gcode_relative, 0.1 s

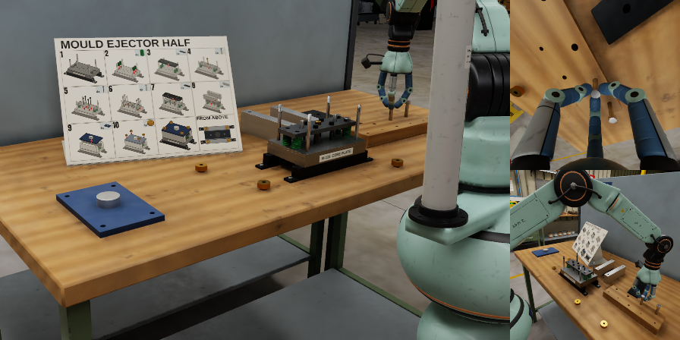R 483 -367 983, -1 0 -100, 52 -85 0, 12, tips 0 -13 146, 13 7 146, -12 7 146. Base. Camera -540 973 1380, 72 -60 -35, -63 -78 4

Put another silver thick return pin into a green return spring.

G91 G1 X0.0 Y0.0 Z0.9 A0.0 B0.0 C0.0 S0.0
